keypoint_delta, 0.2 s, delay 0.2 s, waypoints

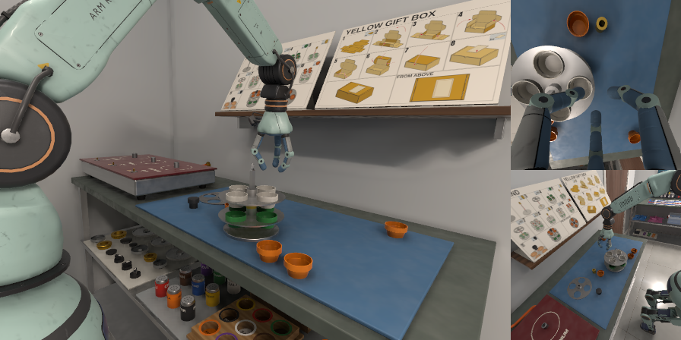R 53 112 756, 0 99 13, 97 -3 23, 40, tips 0 -27 146, 24 14 146, -25 14 146. Base. Camera 291, 0 17 99, 100 -2 0

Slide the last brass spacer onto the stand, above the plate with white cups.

R459542581495500497506502488t500500500i500500500m500500500 B500500500
